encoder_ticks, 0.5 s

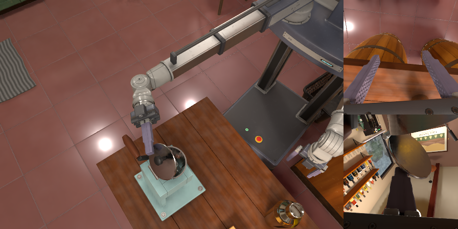R joints 10 186 193 99 -64 -73, 959 -114 1241, 59 80 14, -78 51 36, 0. L joints 9 37 76 0 -90 -9, 558 250 971, 0 0 -100, 0 100 0, 80. Torso joints 720. Camera 1109 115 1991, -33 -31 -89, -70 72 1
2160,186,193,3172,1324,1222,0,2151,37,76,2048,1023,1946,80,720

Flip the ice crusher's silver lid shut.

2165,175,181,3070,1265,1186,0,2150,37,76,2048,1024,1946,80,720
